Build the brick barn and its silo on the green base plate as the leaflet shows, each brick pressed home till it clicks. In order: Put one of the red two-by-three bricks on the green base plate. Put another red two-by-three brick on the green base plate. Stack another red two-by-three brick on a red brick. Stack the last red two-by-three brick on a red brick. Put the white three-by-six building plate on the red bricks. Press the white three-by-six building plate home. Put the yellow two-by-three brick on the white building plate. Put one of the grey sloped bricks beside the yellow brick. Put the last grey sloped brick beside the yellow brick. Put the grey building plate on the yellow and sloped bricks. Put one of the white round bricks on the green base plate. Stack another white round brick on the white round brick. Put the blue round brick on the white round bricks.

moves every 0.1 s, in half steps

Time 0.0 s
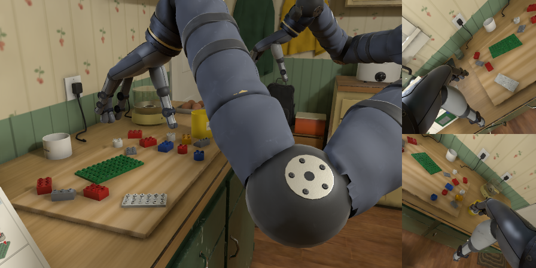C518 R546534492500600500409500541096t515488623i521606624m504606625r487607622l472604602e621518535 L474538389500600500591500459096t515512623i521394624m504394625r487393622l472396602e523537320

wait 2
Li501500500r500511501l500502501
Li502500500m501500500r500542494l502524507
Lm502500500r502564467l506554496
Li502500500r503553448l507562468
Lr502525453l504539454
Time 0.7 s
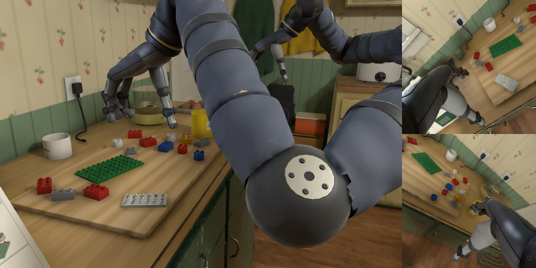C518 R546534492500600500409500541096t515488623i521606624m504606625r487607622l472604602e621518535 L474538389500600500591500459096t515512623i523395624m506394625r489456592l477449599e523537320

Ll502513462
Ll500499484
Lr500499497l501500495
Lr500500498 B501500496
Ll501500498 B505500487
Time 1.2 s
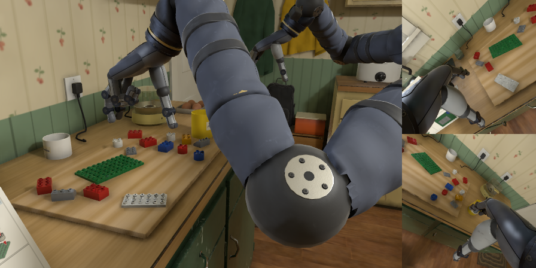C518 R547534492500600500409500541096t515488623i521606624m504606625r487607622l472604602e621518535 L474538390500600500591500459096t515512623i524395624m506394625r490460567l479461561e522537320

B509500473
R499502505 L499502505l500500499 B514500460
L498502508 B518499448
R501502504 B521499439
R502500503 B524498432
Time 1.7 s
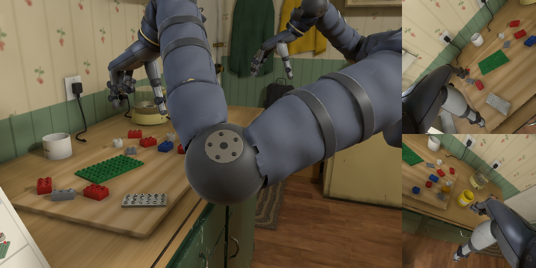C518 R556534508500600500416500555096t515488623i521606624m504606625r487607622l472604602e636518539 L468538418500600500584500445096t515512623i524395624m506394625r490460566l478461560e505537342

L501498502 B526498427
B527498423
B527498424
B526498425
B525498429
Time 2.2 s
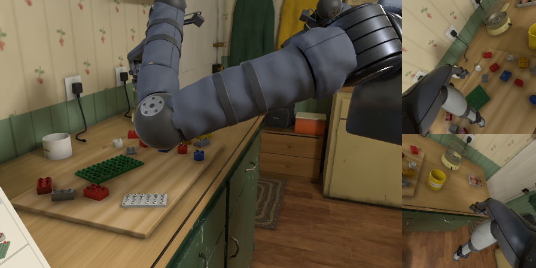C518 R575534530500600500433500574096t515488623i521606624m504606625r487607622l472604602e663518540 L468538465500600500567500426096t515512623i524395624m506394625r490460566l478461560e483537387

B523498436
B519499445
B515499456
B512499467
R498498495 L499498493 B507499480
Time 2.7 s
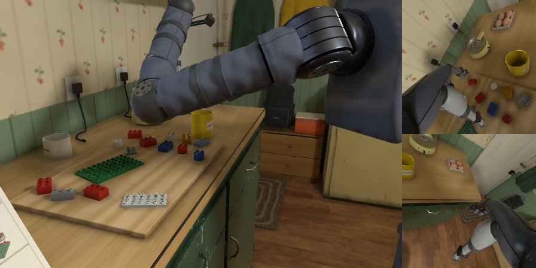C518 R595534544500600500449500586096t515488623i521606624m504606625r487607622l472604602e682518536 L477538503500600500550500414096t515512623i524395624m506394625r490460566l478461560e475537420

hold
R497498497
hold
L499500497
hold
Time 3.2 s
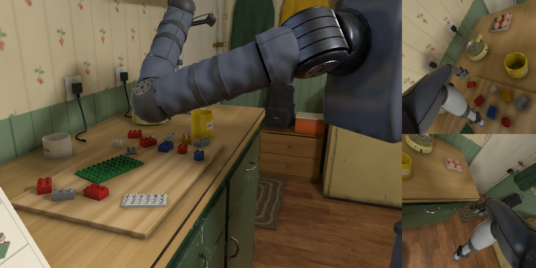C518 R597534545500600500451500587096t515488623i521606624m504606625r487607622l472604602e682518535 L478538506500600500549500413096t515512623i524395624m506394625r490460566l478461560e475537422

hold
hold
hold
L490510504500490500500t500495501i500509501m500506500
L477524512500480500500t500488501i500515501m500512500
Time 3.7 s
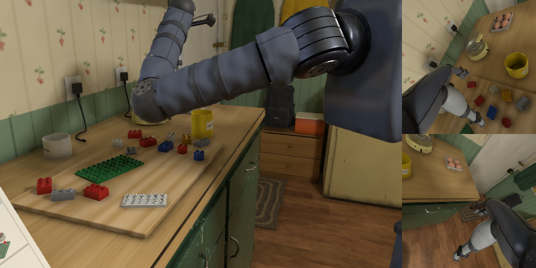C518 R597534545500600500451500587096t515488623i521606624m504606625r487607622l472604602e682518535 L477538506500600500551500414096t515511623i524397625m506395625r490460566l478461560e475537422

L465542522500468500500i500514500m500512500
L453554528500456500500t500487500i500510500m500512500
L443562532500448500500t500494500m500505500
L438568534500442500500t500493500i500503500m500505500
L437572536499440502500t500497500i500501500m500501500
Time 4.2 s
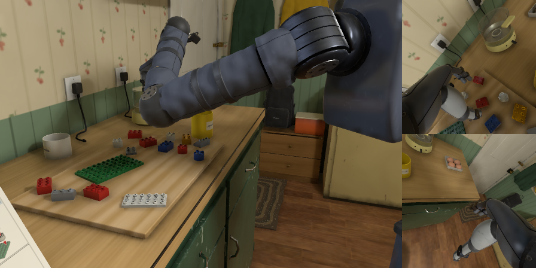C518 R597534545500600500451500587096t515488623i521606624m504606625r487607622l472604602e682518535 L464553514501600500581499441069t515496624i524413625m506410625r490460566l478461560e479542428

L437572536501440503500t500493500i500503500m500503500r500499499l500500499
L436570538501440503500t500499500i500501500m500503500r500499500l501500500
L437568536501440503500t500495500i500502500
L443562532501446503500t500501500i500499500r500500501
L452552527501454503500
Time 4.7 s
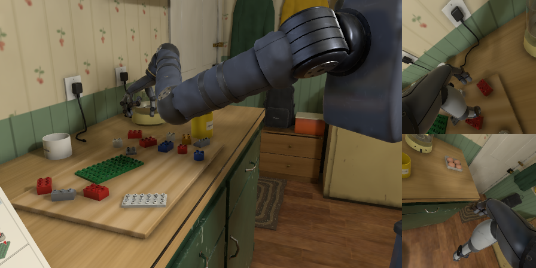C518 R597534545500600500451500587096t515488623i521606624m504606625r487607622l472604602e682518535 L448571523500600500600500491061t515490624i524415625m506414625r490459566l479461560e487544444

L465538520499466502500
L477524512500478500500
L489512506502488501500t500501500
hold
hold
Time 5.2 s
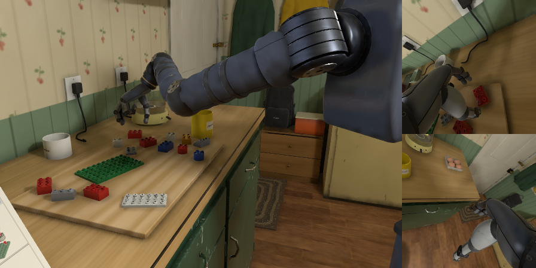C518 R597534545500600500451500587096t515488623i521606624m504606625r487607622l472604602e682518535 L442578526500600500600500509063t515492624i524414625m506414625r490460566l479461560e491542452

L500498500
L499502502
L500512504
L501524507499502502500
L500536504
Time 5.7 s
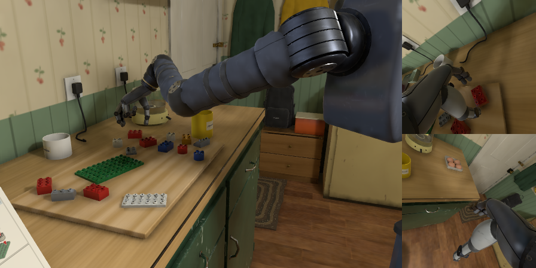C518 R597534545500600500451500587096t515488623i521606624m504606625r487607622l472604602e682518535 L442579527500600500600500509063t515492624i524414625m506414625r490460566l479461560e491542452

L499542502
L500540500
L500532500
L500526500
L500520500
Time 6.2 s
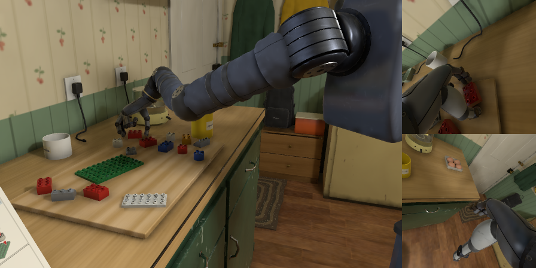C518 R597534545500600500451500587096t515488623i521606624m504606625r487607622l472604602e682518535 L442589527499600500600501508063t515492624i524414625m506414625r490460566l479461560e493545452

L500510500
Lm501500500
hold
hold
L501498498t500494500i500505500m500505500
L501488498
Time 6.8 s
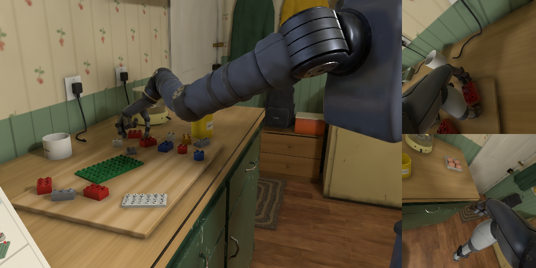C518 R597534545500600500451500587096t515488623i521606624m504606625r487607622l472604602e682518535 L442589527500600500600500508059t515490624i524416625m506416625r490460566l479461560e493545452

L500486500i500505500m500505500e491492496
Lt500496500i500505500m500505500
Lt500496500i500505500m500505500
Lt500496500i500505500m500505500
Lt500496500i500505500m500505500
Lt500501500i500505500m500505500
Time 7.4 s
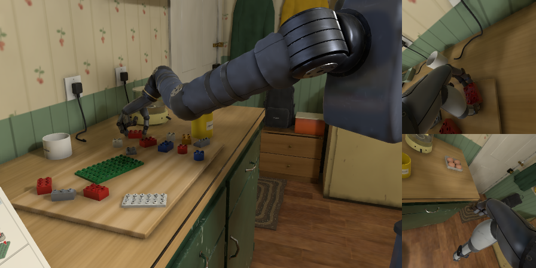C518 R597534545500600500451500587096t515488623i521606624m504606625r487607622l472604602e682518535 L442588527499600500600501508046t515484624i524424625m506423625r490460566l479461560e492544452

Lt500494500i500503500m500502500
L499496497t501480497i499508499m500507498r500500497l500500498
L500482494500502500500t503467492i498513497m500512496l500500497
L500468485500504500500t503465490i498516496m499515495r500500497l501500497
L498464458500512500500t504464489i498519495m499518494r500500497l501499497
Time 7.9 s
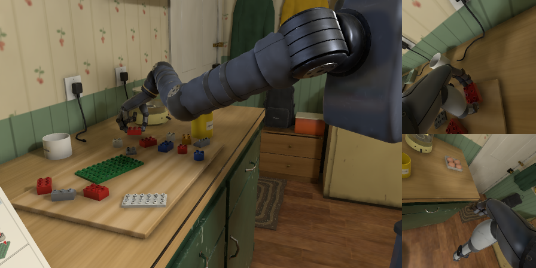C518 R597534545500600500451500587096t515488623i521606624m504606625r487607622l472604602e682518535 L442583525499600500600501506041t515482624i523425626m506425625r490460563l479461557e491544450

L500468428501522498500t503465489r500500497
L498478402501530498500l500500498
L500486387500534500500r500500497l500500498
L500494383500536500500
L502496383498536499500r500499497l500499498e469484348
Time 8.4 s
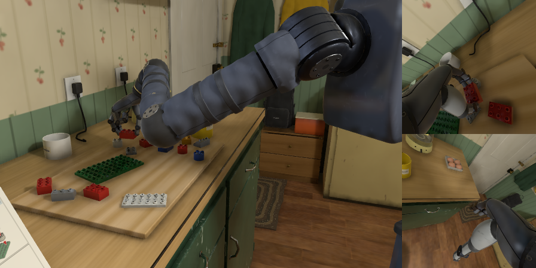C518 R597534545500600500451500587096t515488623i521606624m504606625r487607622l472604602e682518535 L442579498499600501597501478041t515482624i523426626m506425625r490460559l479460554e480549418

L502500383498536499500e475462344
L502504383499536497500
L499506384501536498500r500499498l500499498
L499506389501534498500
L501506405500530500500
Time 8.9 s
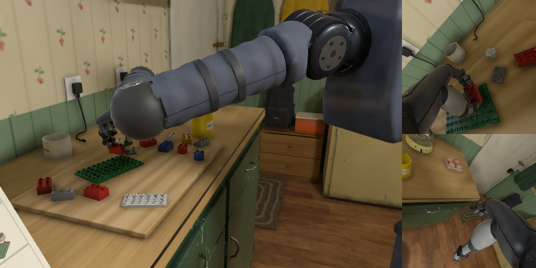C518 R597534545500600500451500587096t515488623i521606624m504606625r487607622l472604602e682518535 L442580468499600500586501448041t515482624i523426626m506425625r490459556l478459551e476531378

L503506427500524500500r499498499
L503512458499516497500
L501516483
L498514495
hold
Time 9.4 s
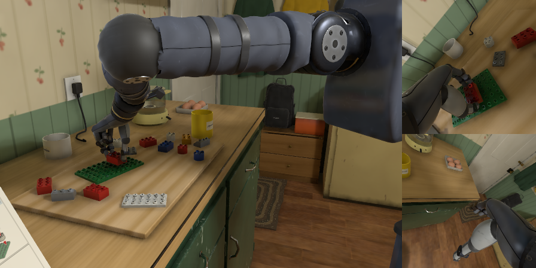C518 R597534545500600500451500587096t515488623i521606624m504606625r487607622l472604602e682518535 L442583460500600500580500440041t515482624i523426626m506425625r490457556l478459551e476507370

hold
hold
L503506499
L503512499
L500512500
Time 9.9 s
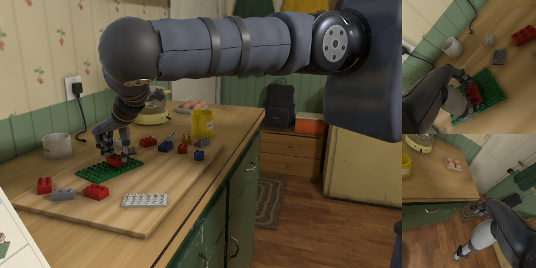C518 R597534545500600500451500587096t515488623i521606624m504606625r487607622l472604602e682518535 L443585460500600500580500440041t515482624i523426625m506425625r490457556l478459551e476508370

L497508501503500499500
L498502499
L502500496500500500500
L504502500
L504502502
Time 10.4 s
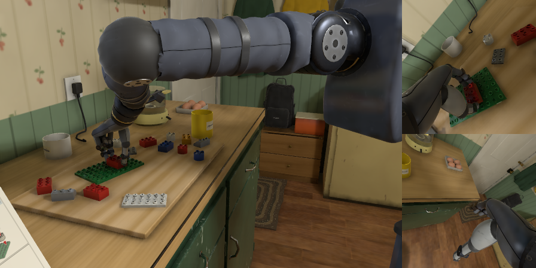C518 R597534545500600500451500587096t515488623i521606624m504606625r487607622l472604602e682518535 L443586460500600501580500440041t515482624i523426625m506425625r490457556l478459551e476508370

L503502503
L498502504
L496502500
L495502496
L500502496
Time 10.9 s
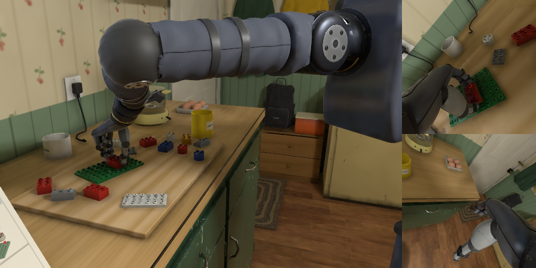C518 R597534545500600500451500587096t515488623i521606624m504606625r487607622l472604602e682518535 L442586460500600501580500440041t515482624i523426625m506425625r490457556l478459551e476509370

L504504495
L503512499
L502520501
L501526503
L500532500
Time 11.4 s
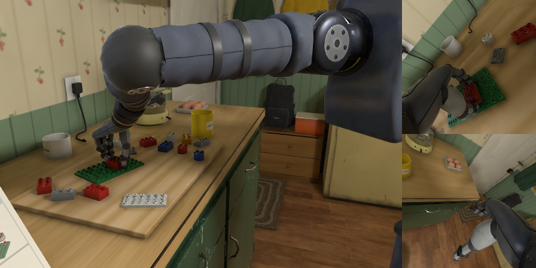C518 R598534545500600500451500587096t515488623i521606624m504606625r487607622l472604602e682518535 L442587460499600501580501440041t514483624i523426625m506426625r490457556l478459551e476511370

L500528500
L501524498
L501512498
L500502500
L500500500
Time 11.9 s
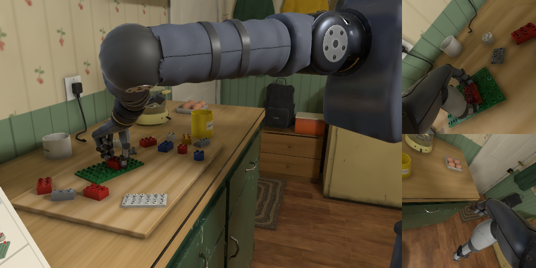C518 R597534545500600500451500587096t515488623i521606624m504606625r487607622l472604602e682518535 L442587460500600501580500440041t514483624i523427625m506426625r490457556l478459551e476511370

hold
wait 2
L502500501t503472493i499513497m500513496
Lt501490499i500505499m500504499
L501500498t500501500i500499500m500499500
L501496498t500502500i500498500m500498500
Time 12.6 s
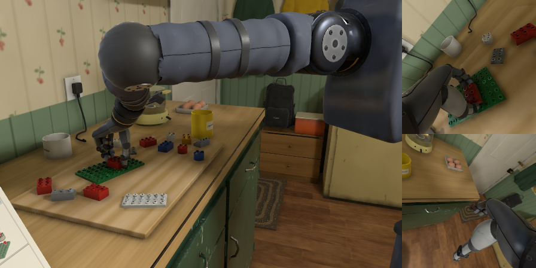C518 R597534545500600500451500587096t515488623i521606624m504606625r487607622l472604602e682518535 L443587460500600501580500440043t514484624i524426625m506425625r490457556l478459551e476510370

L501480503500502500500t500503500i500497500m500497500
L502462510502508501500t500503500i500496500m500496500
L507452525502526501500t500511499i500488500m500488500r500502504l500500503
L513456540500546500500t501512499i500487500m500487500r500501503l500501503
L515468552498558499500t501509500r500502507l501502506
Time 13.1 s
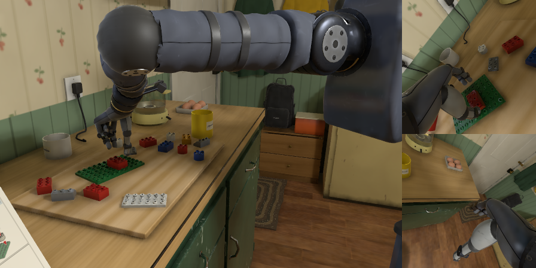C518 R597534545500600500451500587096t515488623i521606624m504606625r487607622l472604602e682518535 L444579463500600501572501430059t514491624i524417625m506416625r490458558l478459552e476506370

L515482556500562500500r500500504l500501503
L517492562500568500500l500500502
L518496564499570502500t500499500r500500502l500500502
L521502568499570502500r500500502
L522504566500570500500
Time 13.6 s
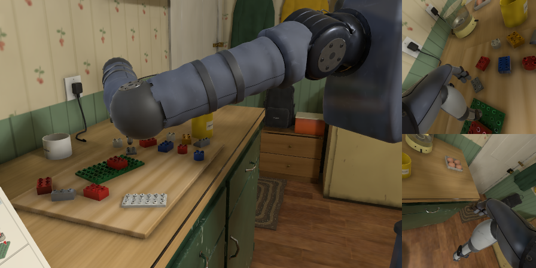C518 R597534545500600500451500587096t515488623i521606624m504606625r487607622l472604602e682518535 L449575481500600500514500401072t515497624i524410625m506409625r490459564l478460558e476533382

L520506565502570501500r500500502l501500501
L519510562502570501500l501500501
L519512562501570503500
L519512562501568503500r500501501l500500501
L519512558499562502500
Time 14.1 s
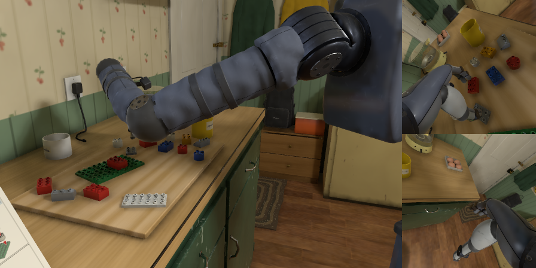C518 R597534545500600500451500587096t515488623i521606624m504606625r487607622l472604602e682518535 L454578498500600500452501412072t515497624i524410625m506409625r490459566l479461559e476543410

L516512548500552500500
L511510535500540500500
L508508523501526503500
L503504512501514503500
hold
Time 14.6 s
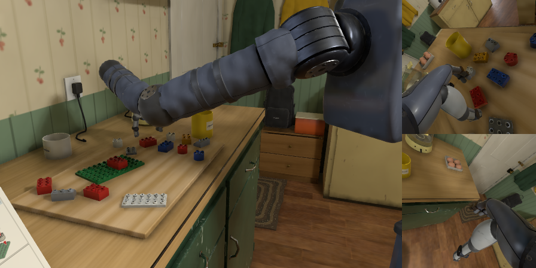C518 R597534545500600500451500587096t515488623i521606624m504606625r487607622l472604602e682518535 L457580507500600500426500433072t515497624i524410625m506409625r490460566l478461559e478541427

hold
hold
L497510497t500494500i500506500m500505500
L493520495498498499500
L495526496t500494500i500506500m500505500
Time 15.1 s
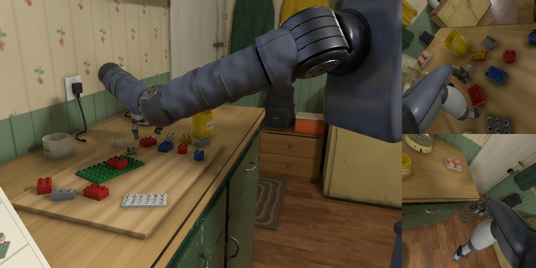C518 R597534545500600500451500587096t515488623i521606624m504606625r487607622l472604602e682518535 L456583506500600500426500432062t515492624i524415625m506414625r490460566l478461559e478541427

L498528499500500500500t500495500i500505500m500505500
L500526500t500495500i500505500m500505500
L500520500t500495500i500505500m500505500
L500512500t500496500i500505500m500505500
Lt500496500i500505500m500504500
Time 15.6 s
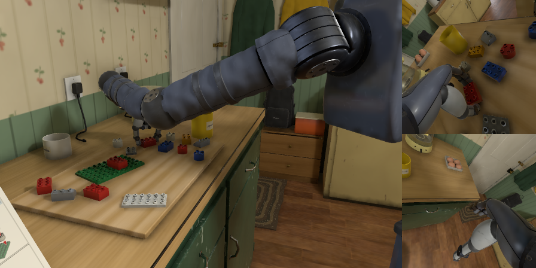C518 R597534545500600500451500587096t515488623i521606624m504606625r487607622l472604602e682518535 L456588506500600500426500432049t515486624i524422625m506421625r490460566l478461559e479543428

Lt500496500i500505500m500504500
Lt500496500i500505500m500504500
Lt500501500i500499500m500504500
L501496498i500499500m500501500
L497484492500494500500t501487498i499506499m500504499r500500499l501500499
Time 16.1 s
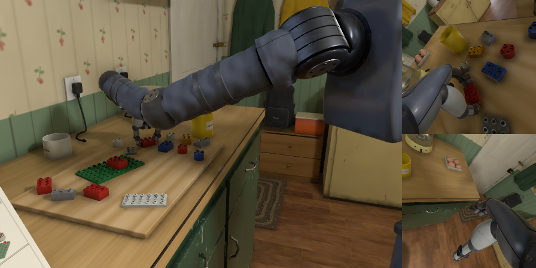C518 R597534545500600500451500587096t515488623i521606624m504606625r487607622l472604602e682518535 L456588506500600500426500432046t515486624i524424625m506424625r490460566l478461559e479543428

L493470482500484500500t502473494i499513497m500509497r500500497l501500497
L484466461500466500500t503464490i498518496m500515495
L478468439500450500500r500500497
L472474423500438500500i498518496m499516495r500500497l501500498e486492375
L468476417501432498500l501499498e490476365
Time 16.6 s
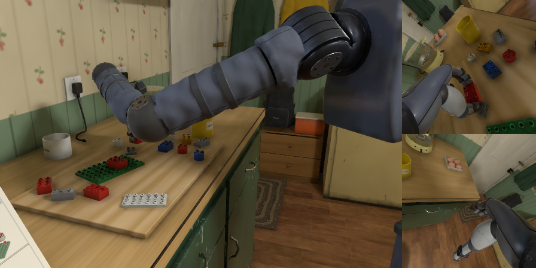C518 R597534545500600500451500587096t515488623i521606624m504606625r487607622l472604602e682518535 L451580492500600499460499408041t515482624i523425625m506425625r490460562l479460556e476543407

L467480414501428498500r500500497l500499498e495460368
L467484414500428500500i499518496r500500497l500500498e501444374
L466486416500428500500e505424385
L468490417500430500500r500499497l500499498
L472492423501436498500
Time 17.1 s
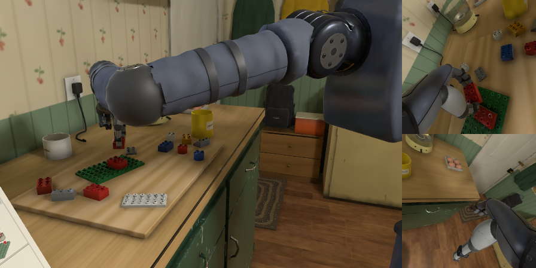C518 R597534545500600500451500587096t515488623i521606624m504606625r487607622l472604602e682518535 L442576469500600500524500403041t515482624i524426625m506425625r490460558l478459553e476525374

Re500498500 L476496433501442498500e499318467
L475500437498442499500r500499499l500499498e505328498
L470504427500436500500e516388494
L473514426500436500500
L475522435500446500500t502466490r500499499
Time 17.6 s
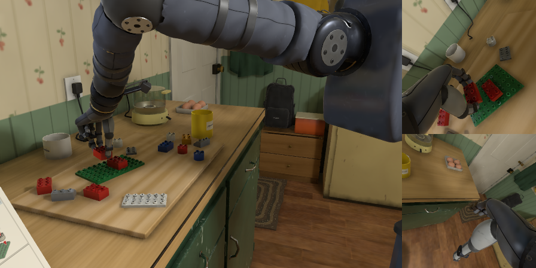C518 R597534545500600500451500587096t515488623i521606624m504606625r487607622l472604602e683518535 L436577453500600500567500426041t515482624i524426625m506425625r490458557l478458551e478490369

L481532453500460500500
L488532477500478500500
L496526494
L500514500
hold
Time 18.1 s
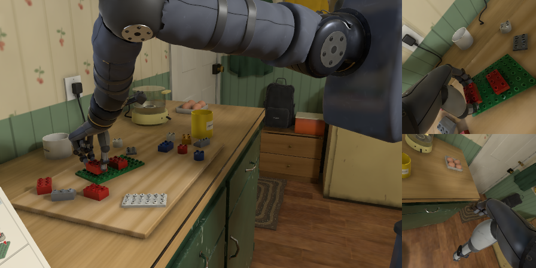C518 R597534545500600500451500587096t515488623i521606624m504606625r487607622l472604602e683518535 L433584447500600500580500440041t514482624i524426625m506425625r490458556l478458550e478493368

hold
hold
L501506503503496497500
L503510503506492496500
L501510503505494498500
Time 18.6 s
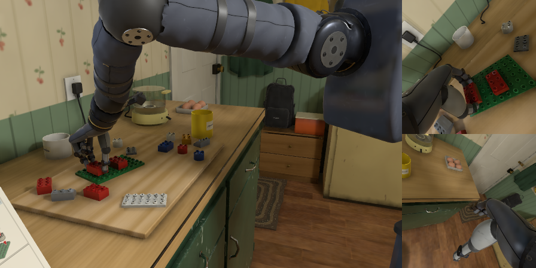C518 R597534545500600500451500587096t515488623i521606624m504606625r487607622l472604602e682518535 L433585447502600502582500442041t514482624i524426625m506425625r490458556l478458550e478494368

L500506500
hold
L501500498
L503500499
L504500500
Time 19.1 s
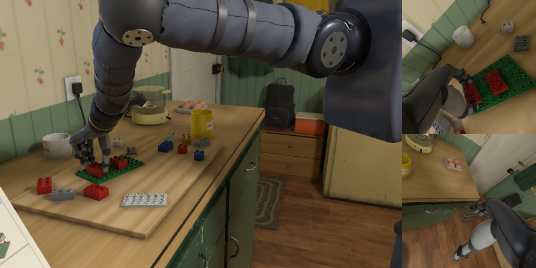C518 R597534545500600500451500587096t515488623i521606624m504606625r487607622l472604602e682518535 L433586447502600503582500443041t514482624i524426625m506425625r490458556l478458550e478494368

L501500503t504466490r499499500
L498502504
L496502500
L495500496
L500502496
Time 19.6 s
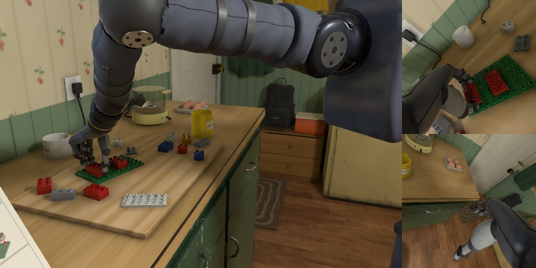C518 R597534545500600500451500587096t515488623i521606624m504606625r487607622l472604602e682518535 L433586447502600503582500443041t515482624i524426625m506425625r489457556l478458550e478495368

L504502495
L504510500
L501520503
L501526503
L499530502
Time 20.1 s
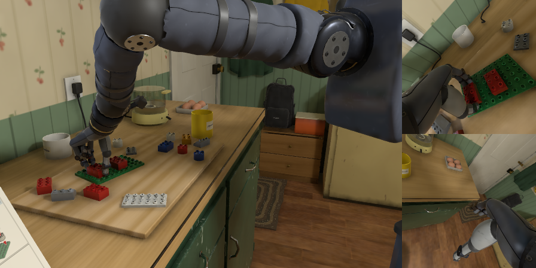C518 R598534545500600500451500587096t515488623i521606624m504606625r487607622l472604602e682518535 L433587447501600503582501443041t514482624i524426625m506426624r489457556l478458550e478496368

L499528502
L502524501
L500514500
L499502502
L501500503
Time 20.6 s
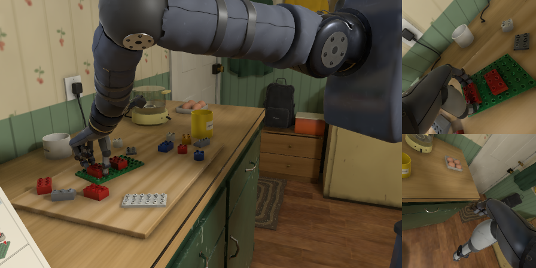C518 R597534545500600500451500587096t515488623i521606624m504606625r487607622l472604602e683518535 L433587447502600503582500443041t514482624i524426625m506425624r489457556l478458550e478495368

L501500503
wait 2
L500500500t501482496i499509498m500508498
Lt499500500i500501500m500501500
Lt500502500i500499500m500499500
L500496500t500502500i500497500m500497500
L501482498t500503500i500496500m500496500
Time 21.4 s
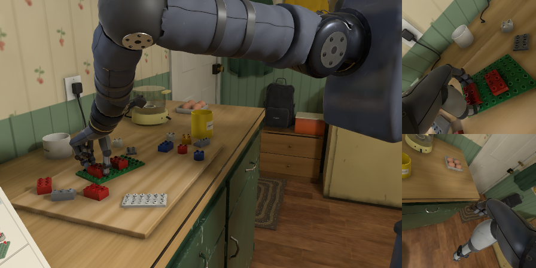C518 R597534545500600500451500587096t515488623i521606624m504606625r487607622l472604602e682518535 L433587447502600503582500443046t514485624i524424625m506424625r489457556l478458550e478495368

L502466494t500507500i500492500m500492500r500501502l500501501
L507450479500496500500t501513500i500486500m500486500r500500504l501502505
L512448457497492501500t501510500m500489500r500501505l500502504
L519466430497488501500i500493500r500501503l501502506
L525494411497486501500r501503504
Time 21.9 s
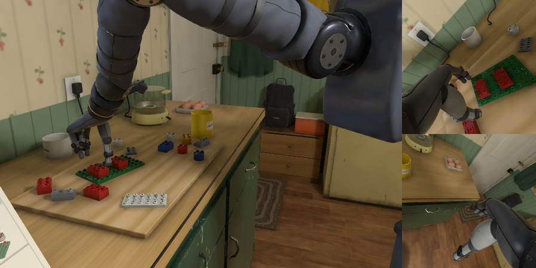C518 R597534545500600500451500587096t515488623i521606624m504606625r487607622l472604602e682518535 L435576440501600502584501446071t515497624i524410625m506410625r490458560l478460554e483480366

L524514412497488501500l501500504
L520524428498490499500r500502503l500500502
L512524451498492499500r500500502l500500502
L507520468
L504510484497498501500r500499501
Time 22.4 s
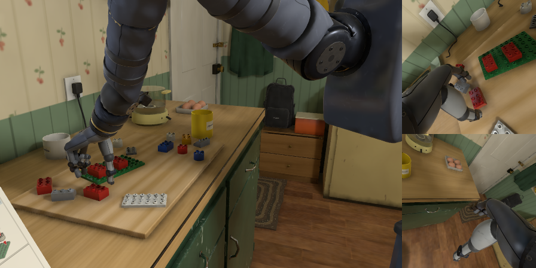C518 R597534545500600500451500587096t515488623i521606624m504606625r487607622l472604602e683518535 L440580422500600501589500455073t515498624i524409625m506409625r490461565l478461559e489477359

Lr500499501
Lm500500501
Lr500500501
L500502500t500495500i500504500m500505500
L498510499t500494500i500505500
L498518499i500505500m500505500
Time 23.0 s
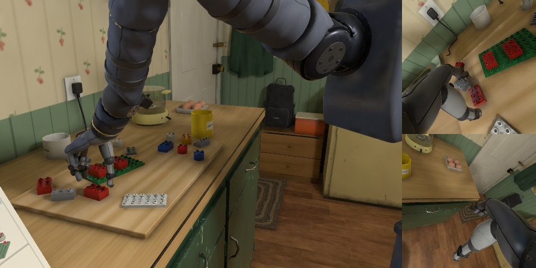C518 R597534545500600500451500587096t515488623i521606624m504606625r487607622l472604602e682518535 L440582420500600500589500455066t515494624i524413625m506413625r490460566l478461560e489478359

L499524502t500495500i500505500m500505500
L499528502t500495500i500505500m500505500
L498526499t500495500i500505500m500505500
L500520500t500496500i500505500m500505500
L501512498t500496500i500505500m500505500
